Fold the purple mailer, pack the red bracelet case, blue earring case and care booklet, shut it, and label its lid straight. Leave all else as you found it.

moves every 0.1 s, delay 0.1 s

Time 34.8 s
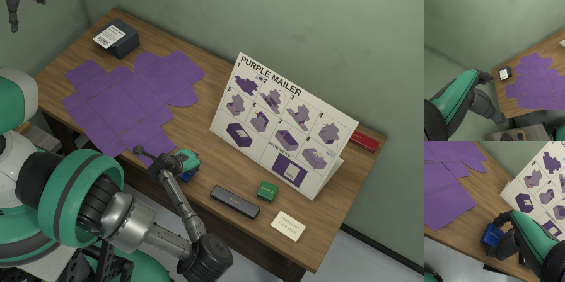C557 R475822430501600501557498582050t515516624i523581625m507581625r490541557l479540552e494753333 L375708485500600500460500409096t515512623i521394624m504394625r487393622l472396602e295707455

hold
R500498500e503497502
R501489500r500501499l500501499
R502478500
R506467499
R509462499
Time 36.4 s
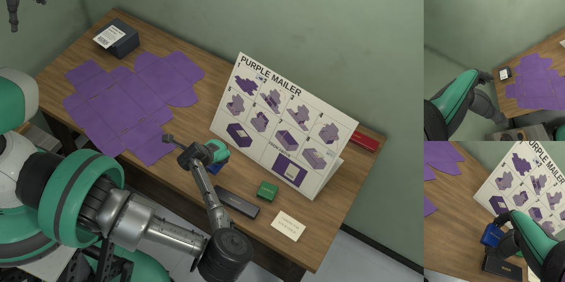C557 R500805428501600501560498580050t515516624i523581625m507581625r490542556l478542550e504733328 L375708485500600500460500409096t515512623i521394624m504394625r487393622l472396602e295707455

R547501497500502500500
R541509497500502500500
R527520497
R512529498
R503531499
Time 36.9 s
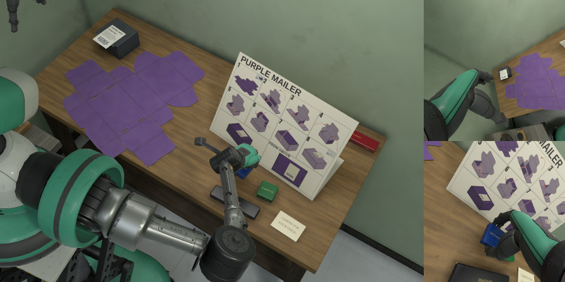C557 R520811427501600501562499578050t515516624i523581625m507581625r490542556l478542550e505729327 L375708485500600500460500409096t515512623i521394624m504394625r487393622l472396602e295707455

R500526500
R499520500e497511504
R499515500
R500507500
hold
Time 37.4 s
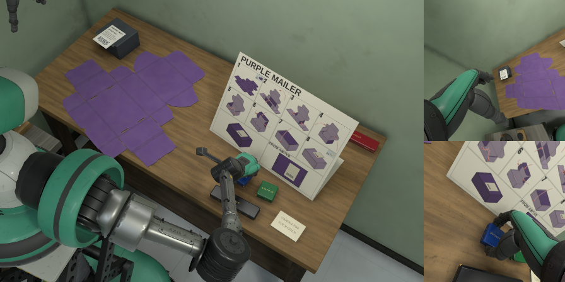C557 R520822427501600501562498578050t515516624i523581625m507581625r490542556l478542550e503737330 L375708485500600500460500409096t515512623i521394624m504394625r487393622l472396602e295707455

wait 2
Rt500509499i500496500m500495499
Rt501500500i500499500m500499500
Rt500499500i500501500m500501500
Rt500499500i500502500m500501500
Rt500498500i500502500m500502500
Rt500498500i500502500m500502500
Rm500502500
Rt500498500i499500500m500501500r500499502l500499501
Rt500495500i500502500m500502500r500497503l501497503
Rr500499506l500499504
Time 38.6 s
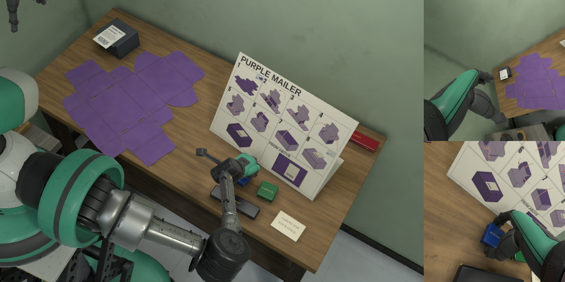C557 R520823427501600501562498578058t515512624i523584625m507585625r490542556l478542551e502737330 L375708485500600500460500409096t515512623i521394624m504394625r487393622l472396602e295707455

Rr500499504l501498504
Rr500500503l501499505
Rt500497500i500503500m500503500r500500502
Rr500500502l500501503
R500500500r500500502l500500502
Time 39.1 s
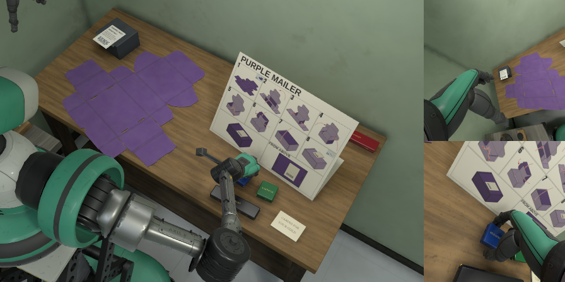C557 R520822427501600501562498578065t515507624i524587625m507587625r490540563l479539558e502737330 L375708485500600500460500409096t515512623i521394624m504394625r487393622l472396602e295707455

Rr500500502
Rr500500502
hold
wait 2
R500483499t500499500i500501500m499501500
R499466500i500501500
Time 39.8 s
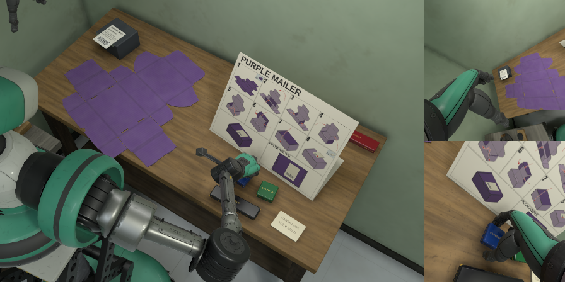C557 R520822427501600501562499578069t515505624i524589625m507589625r490540566l479539560e502737330 L375708485500600500460500409096t515512623i521394624m504394625r487393622l472396602e295707455

R494459502500498500500i501500500
R488462505500497500500t500502500i500497500m500497500
R484470509500495500500t500508500
R481480511500493500500t500503500m500498500
R481488512501493500500t500505500i500497500m500497500
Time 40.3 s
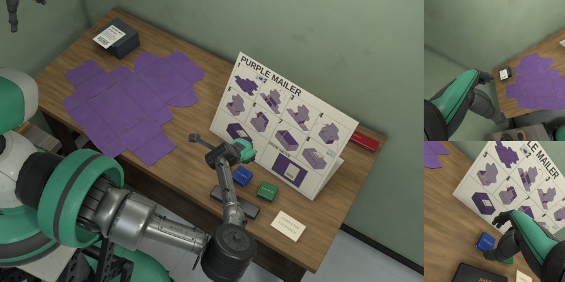C557 R515804429502600502558498582063t515509624i524587625m506587625r490540566l479539560e505727328 L375708485500600500460500409096t515512623i521394624m504394625r487393622l472396602e295707455

R481492512501494500500t501516499i499490500m500491499r500501498l500501498
R481492512500494500500t500502500i500496500m500496500r500500501l500501500
R481492512500493500500t500510499i500494500m500494500r500500499l500500499
R481493511500493500500t499496500i501499500m500499500r500500501l501500501
R482493511501494500500i500499500m500499500
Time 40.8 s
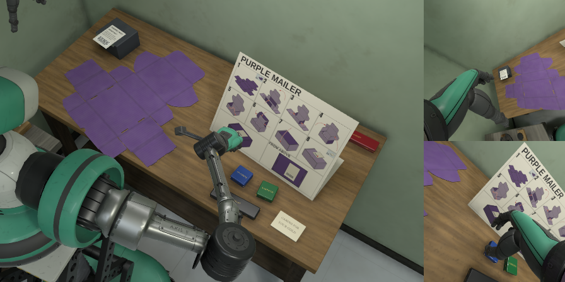C557 R505799436502600503547497588045t515519624i524579625m506579625r490540565l478539559e505730330 L375708485500600500460500409096t515512623i521394624m504394625r487393622l472396602e295707455

R489496506
R496498502500499500500
hold
hold
L500500500
R500500500 L502502501500501500500
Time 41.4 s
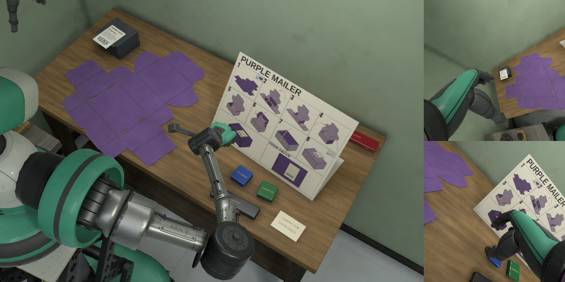C557 R501797438502600503543496590049t515515624i523579625m506579625r490540566l479539559e505733332 L375708485500600500460500409096t515512623i521394624m504394625r487393622l472396602e295707455

L507507505500503500500
L514515510499506500500e507510505
L521525514498509501500e512517508
L527535518499512501500e514522508
L531545519499514500500e516529507
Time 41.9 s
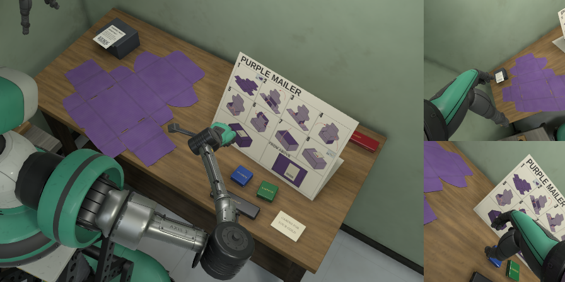C557 R501797438502600503544496590050t515515624i523579625m506579625r490540566l479539559e505733332 L382717490499600498450498413096t515512623i521394624m504394625r487393622l472396602e298711457

L534554519499516499500e518536505
L536563517499517499500e519542502
L536571513500517499500e519544498
L533577507501516499500e518546492
L530579501501515499500e516547487
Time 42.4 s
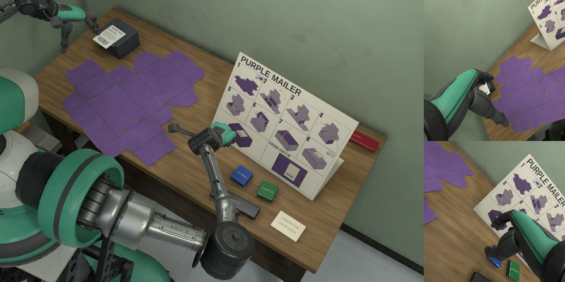C557 R501798438502600503544497590050t515515624i523579625m506579625r490540566l479539559e505733332 L401749498498600496426496432096t515512623i521394624m504394625r487393622l472396602e309730459

L526578495501514499500e514545483
L521575490502512499500e512543480
L516567487502510498500e509537478
L512558486502508499500e506530479
L508545487502507499500e505523482
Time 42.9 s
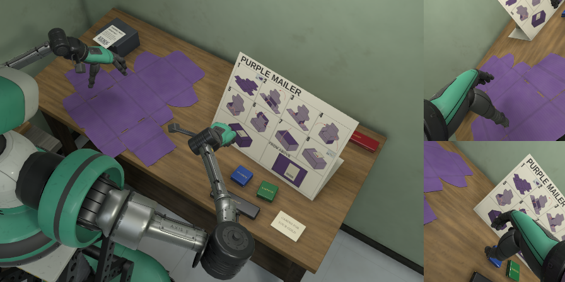C557 R501797438502600503544497590050t515515624i523579625m506579625r490540566l479539559e505733332 L412788494498600498413498451096t515512623i521394624m504394625r487393622l472396602e316753450

L505531489501505500500e503516486
L502516494e502508492
L501506498e500503497
hold
hold
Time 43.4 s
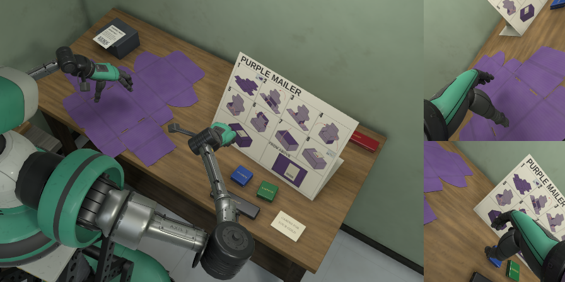C557 R501797438502600503544496590050t515515624i523579625m506579625r490540566l479539559e505733332 L414800491498600499410498456096t515512623i521394624m504394625r487393622l472396602e318760444

hold
hold
L499506500t500499500i500501500m500501500r500501500l500501500
L499513501t500495501i500502501r500505500l500503502
L500516501t500477504i500513503m500509500
L500516501t500495501i500506501m500505500r500503500
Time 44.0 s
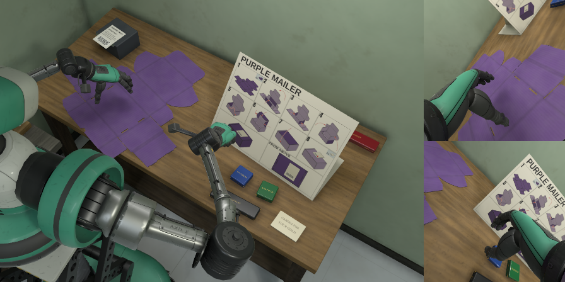C557 R501797438502600503544496590050t515515624i523579625m506579625r490540566l479539559e505733332 L414802491498600499410498456096t515510624i521396625m504394625r488395622l472397603e318760444

L500516501501501499500m500504500r500503500l500503501
L499516501t500498500i500501500r500505500l500505502
L499516501t500502499i500500499m500502500r500502500l501500500
L499516501t500496500i500502500m500502500r500505500l500501501
L499516501t500482501i500510501m500506500l500504502
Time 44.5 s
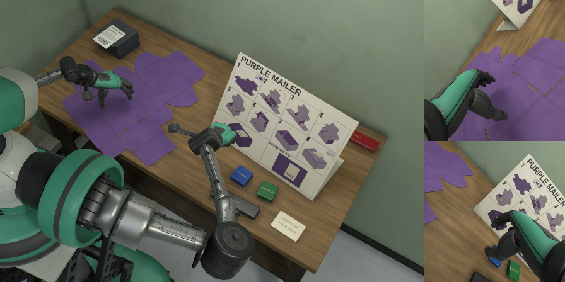C557 R501797438502600503544496590050t515515624i523579625m506579625r490540566l479539559e505733332 L414811492499600500410499457082t515500625i521404626m504401625r488402622l472401605e319762442

L499517501t500498500i500503500m500504500r500504500l500501500
L500518501t500501500m500501500r500502500l500503501
L500519500t500493499i500504500m500504500l500502501
L500517500t500505499i500500499m500502500r500501500
L500514500t500497500i500503500m500503500
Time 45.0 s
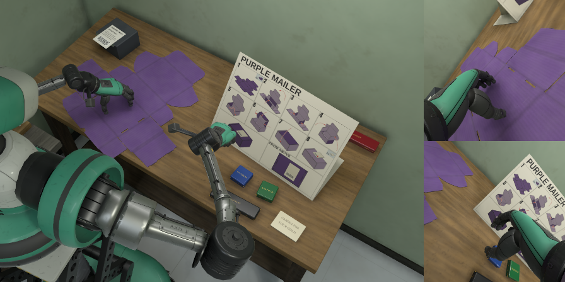C557 R501797438502600503544496590050t515515624i523579625m506579625r490540566l479539559e505733332 L414821492499600500410499457070t515493626i521409626m504406625r488406622l472405607e320764440

L500508500t500508499i500497499m500499500
Lt500505499
Lt500506499i500497500
Lt500506499
Lt500506499
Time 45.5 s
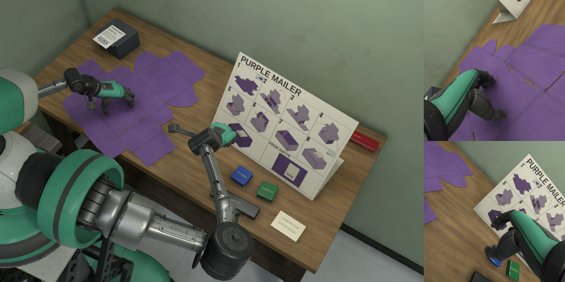C557 R501797438502600503544496590050t515515624i523579625m506579625r490540566l479539559e505733332 L414823492499600500410500457072t515496625i521408625m504409625r488407622l472406607e321765440

Lm500497501
L498503499t500503500m500497501
Li500501500m500496501
Lt500499500
Lt500497500
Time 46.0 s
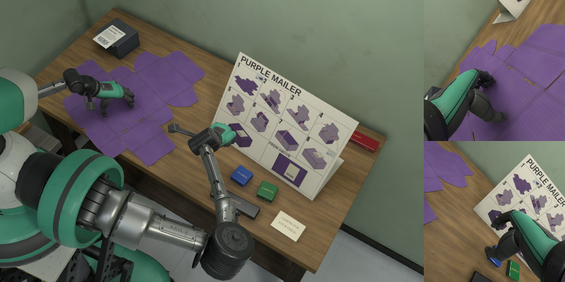C557 R501797438502600503544496590050t515515624i523579625m506579625r490540566l479539559e505733332 L414823492500600501410500457079t515502624i521408625m504408625r488407622l472406607e321765440

Lm499497501
L501503499
L505503496499497501500
L509503493499493501500m500496502
L512503490499492501500
L512503489498492501500
L512504488498492501500
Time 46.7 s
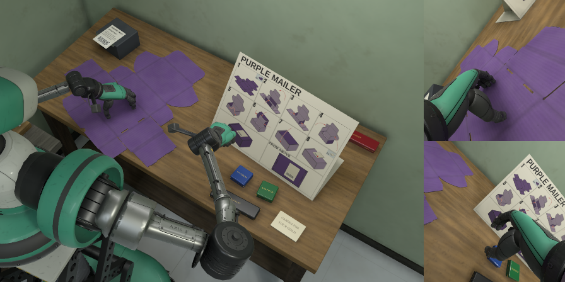C557 R501797438502600503543496590050t515515624i523579625m506579625r490540566l479539559e505733332 L417823490500600501414501450076t515499624i521408625m503408626r488407622l472406607e322767438

L512504489499492501500
L512504489499493501500m502497500
L512504489498493501500m502498500
L513504488498492501500
L512503489498492502500m502500500
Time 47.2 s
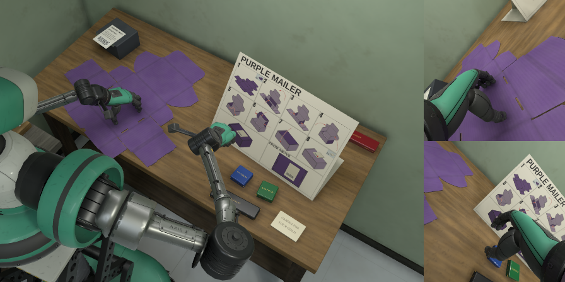C557 R501797438502600503544496590050t515515624i523579625m506579625r490540566l479539559e505733332 L423823485501600501422501438077t515499624i521408625m503405625r488407622l472406607e328771434

L512503489499492501500
L512503489499493501500m502501501
L512503489498493501500m502501501
L511503490498493501500m502502501
L507503492499495501500
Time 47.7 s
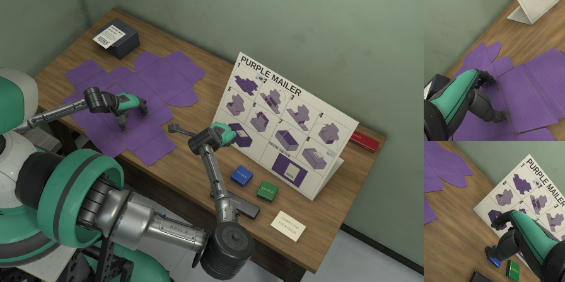C557 R501797438502600503544496590050t515515624i523579625m506579625r490540566l479539559e505733332 L429823481500600500432500427077t515499624i521408625m504405625r488407622l472406607e334774430

Lm502502501
Lm501503501
hold
Lm501503500
Rt500497501i500504501m500502501r500500501 Lm501504500
Rt500489501i499513501m500508501r500498512l501498505
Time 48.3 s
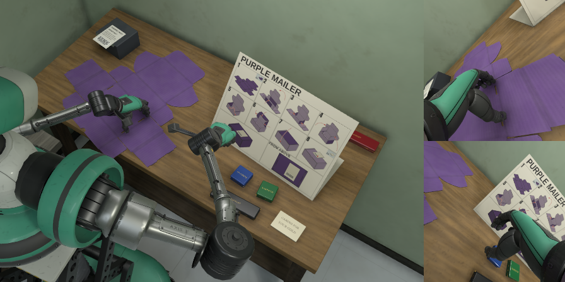C557 R501797438502600503544496590050t515514624i523579625m506579625r490540566l479539559e505733332 L431823479500600501435501424077t515499624i521408625m505406625r488407622l472406607e336775428

Rt500480500i498519500m499517501r498508537l500500525
Rt500478499i498518499m498522500r497539553l497522545
Rt500484498i498512498m498518499r495564539l492558538 Lm500504501
Ri499507498r498549516l493562514
Rr501524500l496538496
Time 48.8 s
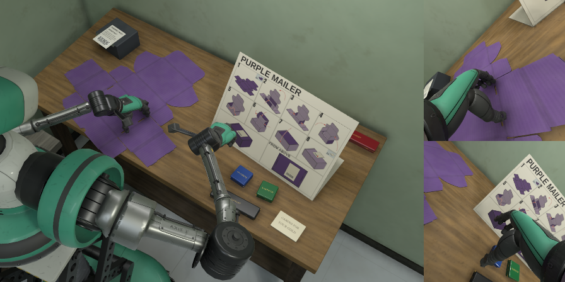C557 R501797438502600503544496590096t515488623i521603625m504605626r486589624l474579610e505733332 L431823479500600501435501424077t515499624i521408625m505407625r488407622l472406607e336775428

Rr502512498l499514494 Lm500505500
Rl500505497
hold
hold
hold
R486501501500501501500t500503501i500497501m500497500r500497500l499500500 L498487500t500497500i500502500r500503500l500502501
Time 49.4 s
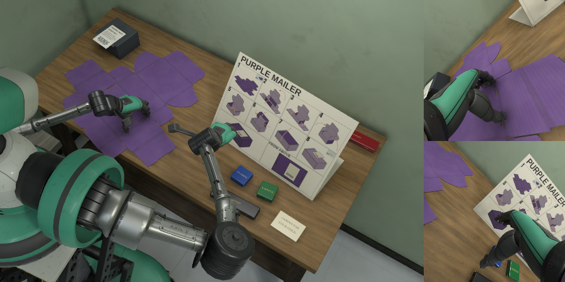C557 R501797438502600503544496590096t515488623i521606624m504606625r488607622l472602603e505733332 L431823479500600501435500424076t515499624i521408625m504408625r488407622l472406607e336775428

R472503502499503501500t500506501i500495501l500498501 L496473504499499500500t501490501i500503500m500503500r500505500l500504501
R466503502499504501500m500495500r500496500 L490471519502498498500t501475499i500511500m500505499
R466503502499505501500t501509502i500495501m500499500r500494500l500498501 L483481534504497497500t502470497i500515500m500507499r500504500l500503501
R467503502498505501500t500503500i500497500m500498500r500499500 L480489543505496497500t500505500i500501500m500502500e487491513
R467503503498504501500t500504500i500495500m500495500r500496500l499499501 L479493546506496496500t499514501i500497500m500501501r500503500l500503500
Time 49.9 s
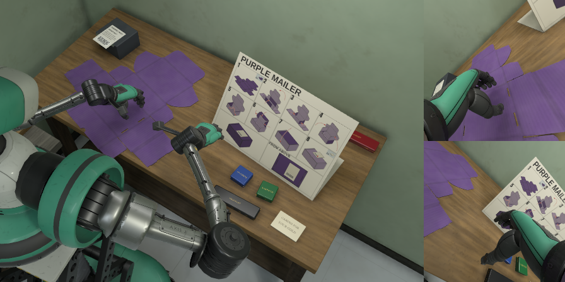C557 R488799439500600502548498587091t515495624i521600625m504602625r488601622l473598606e502741335 L427814486502600503437504422044t516476623i521419626m504415624r488412622l472410609e333773431

R467504503498504501500r500496500 L478494546506496496500
R467504502498504500500t500504500i500496500m500495500l500498501 L478494546506496496500t500503500i500501500m500503500r500503500
R467503502499504500500m500495500r500496500 L478494546506495496500l500502500
R466503502499504501500t500509501i500495501m500498500r500494500l500496502 L478495546506495496500t500497500i500502500m500502500r500502500l500504500
R467504502499504501500t500502500i500498500m500498500r500499500l500499500e486519518 L479494545507496495500t500496500i500502500r500503500
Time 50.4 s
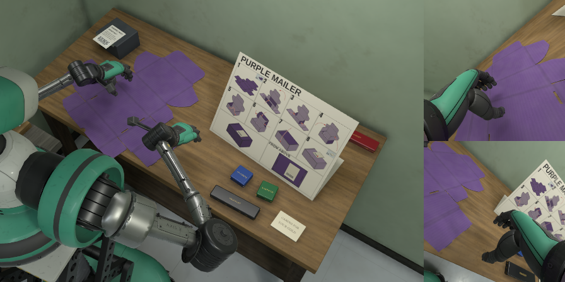C557 R470801440499600499555501583079t515501624i521593625m504595625r488596622l472595607e496754342 L416810511508599514444516419057t515489624i521417626m504417625r488416622l472414609e328768437

R467503502498504501500t500503500i500496500m500495500r500496500l500496501 L478494545507496496500t501486499i500507500m500503500r500504500l500503500
R467503502498504501500t500501499r500496500l500497501 L478495546506495496500t500498500i500503500
R467503502499504501500t500503500i500496500m500495500l500495501 L479495546506495496500t500490498i500507499m500505499r500504500l500503500
R467504502499504501500t500504500i500496500m500495500r500496500 L479495545507496496500t499503500i500501500m500503500
R467504502498504501500t500509500i500496500m500498500r500494500l500496500 L480494542507496496500
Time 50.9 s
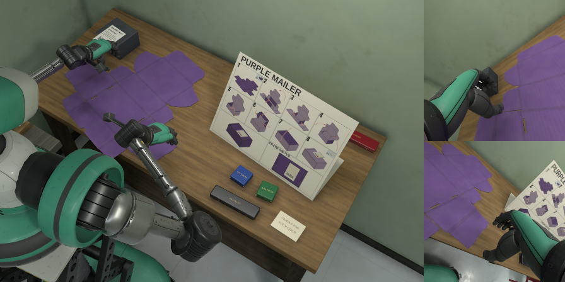C557 R452803441497600497561505579068t515506624i521588626m504589625r488589622l472589609e487764352 L405807537514596525453529417043t516480624i521423625m504421625r488421622l472419609e328764443

R467504502498504501500t501523497i500489499m500494499r500494500l500497500 L488496526504497497500
R467503502499504501500t500501500i500497500m500496500r500497500l500495500 L496499509
R467503502499504501500t500497500i500497500m500495500r500496500
R467503501499504501500t500502500i500497500m500499500r500494500l500496500e477510518
R467503502498504501500t501519497i500490499m500497500e477508518
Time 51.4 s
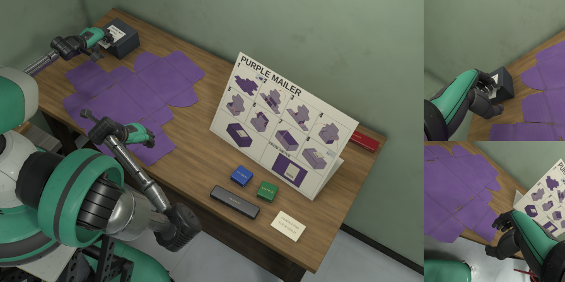C557 R434805442495600494567508574051t515516624i521580625m504582625r488582622l472582609e474772361 L399806549517593532457536417044t515483624i521423626m504423625r488423622l472421609e330761446

R469503502498504501500t500500501i500498500m500496500e476507515
R480502501t500493501e484504509
R493501500
hold
hold
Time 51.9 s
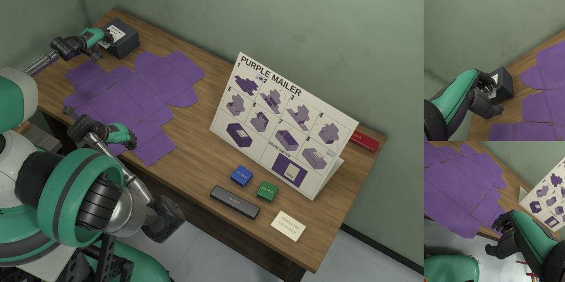C557 R422806443493599492571510570044t515518624i521576625m504578625r488577622l472580609e465775367 L399806549517593532457536417044t515483624i521423626m504423625r488423622l472421609e330761446

hold
hold
R516500514 L486496489
R532501527501500500500 L473492478499501501500
R537501533503500498500 L467496473496505503500e453496489
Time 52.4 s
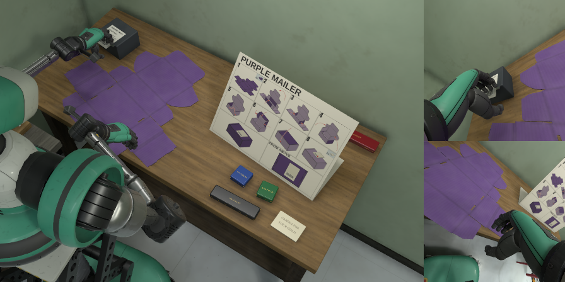C557 R425806445493599492571510570045t515517624i521577625m504577625r488577622l472580609e466775368 L398805547517593532457536417044t515483624i521423626m504423625r488423622l472421609e327762445

R536503534505499496500 L467502472493509505500e454487495
R536505535506498494500 L468507473491511508500e459482498
R535507535508497493500 L470509474490512509500
R535507535509497492500 L471510475489513508500
R535507534510498491500e509491508 L471510475489513508500
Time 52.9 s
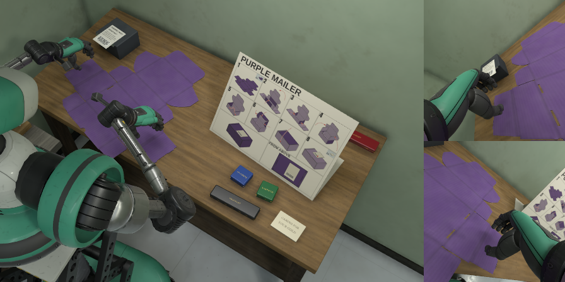C557 R444808463501600501569499572045t515517624i521577625m504577625r488577622l472580609e472770372 L380807532510598519442521421044t515483624i521423626m504423625r488423622l472421609e305756442

R534507534510498491500 L471510474489513509500
R532507532509497493500 L470510474489513509500
R520505520505498496500 L471511475489513509500
R507501507503499498500 L473510477490512508500
L483506485494508505500
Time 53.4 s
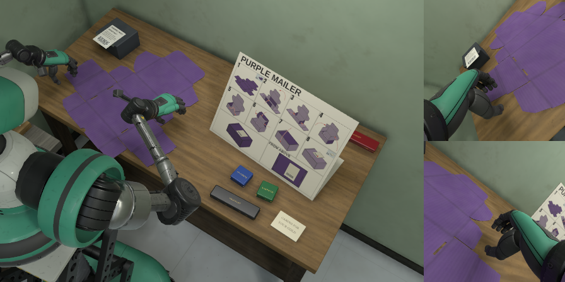C557 R461812480513598514565480573045t515517624i521577625m504577625r488577622l472580609e475766376 L364812518496600499424497435044t515483624i521423626m504423625r488423622l472421609e294748441

R499500499 L493501494
R500500500
L500500500499500500500
hold
hold
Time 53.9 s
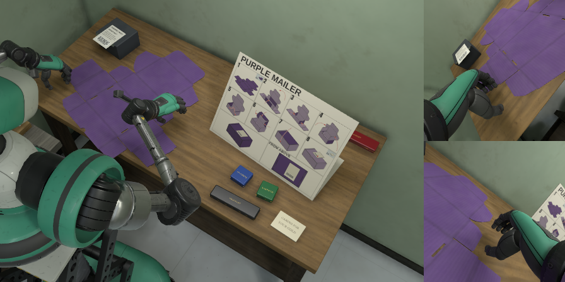C557 R461812480514598516565479573045t515517624i521577625m504577625r488577622l472580609e475767376 L360814514492600494420490441044t515483624i521423626m504423625r488423622l472421609e292746440

R499506500 L501506500
R498513500 L501513500
R498516500 L502517499
R498516500 L501517499
R498516500500501500500 L502517499
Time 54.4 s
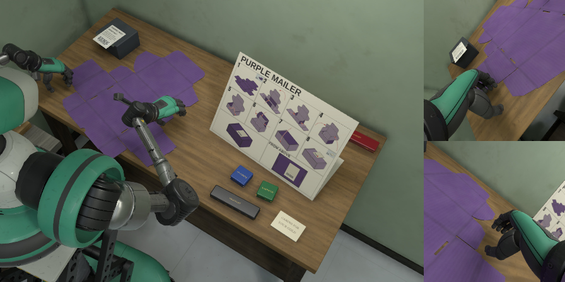C557 R461816480514598516565479573045t515517624i521577625m504577625r488577622l472580609e473768376 L360819514492599494420490441044t515483624i521423626m504423625r488423622l472421609e294748440

R498514500 L501515500
R498509500 L501509500
hold
Li500497500
Li500496500m499499500
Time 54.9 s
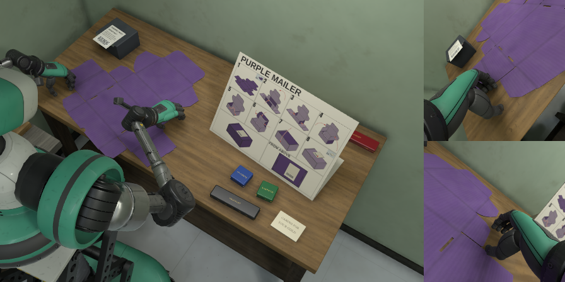C557 R460821480514598516565479573044t515518624i521577625m504577625r488577622l472580609e471769376 L361823514493600495420491441043t515483624i521426625m504424625r488423622l472421609e296750440

L499506499
R497502501t501498500 L500504498i500495501m499499501
R494501502 L502503498
Rt502497501 L504501497i501495501m500499501
R498500501t502496501 L505500497i501494501
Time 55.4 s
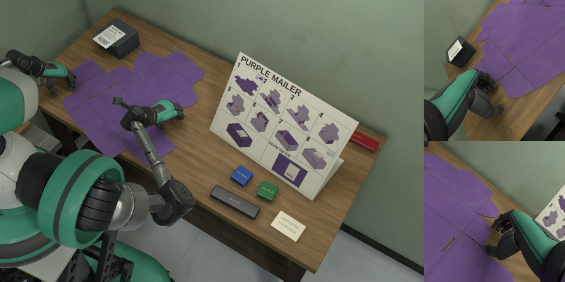C557 R458821481514598516565479573043t514519624i521577625m504577625r488577622l472580609e470769377 L361823514493600495420491441043t515483624i520425625m503424625r488423622l472421609e296750440

hold
hold
Rt502496500
hold
Li501498501
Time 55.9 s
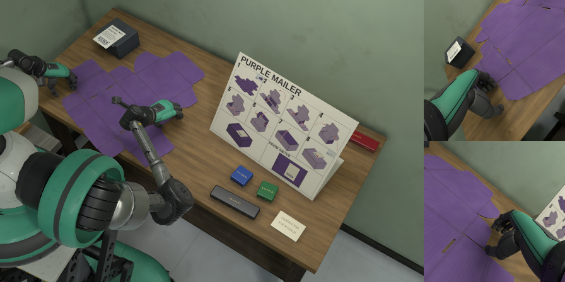C557 R458821481514598516565479573045t515517624i521577625m504577625r488577622l472580609e470769377 L363823513492600494420490441045t515483624i521422626m504423626r488423622l472421609e296750440

hold
hold
R504501501500497500500t500498500 L502501492500497500500i500498500
R508501502500495500500t500498501 L504501485500495500500
R512501502500495499500 L504501482499494501500i500500499
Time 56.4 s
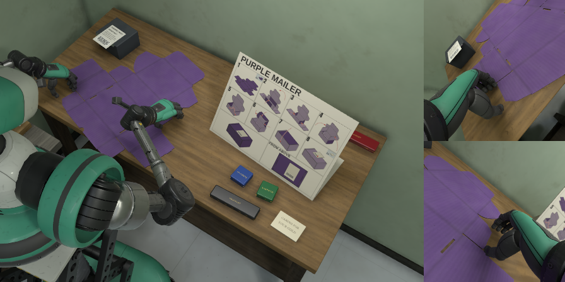C557 R459821481513598516563479575047t517515624i521577625m504577625r488577622l472580609e471769377 L363823511493600495421491439046t515483624i521421626m504423626r488423622l472421609e295750440

R512501502500495499500e512494497 L505501483499494501500
R512502502500494500500t498501500 L505501483499494500500
R512502502500494500500 L505501483500495500500i500501500
R512502502500494500500t497502499 L506501482500495500500m501500500
R512502502500494499500t497502499 L506500482499494500500
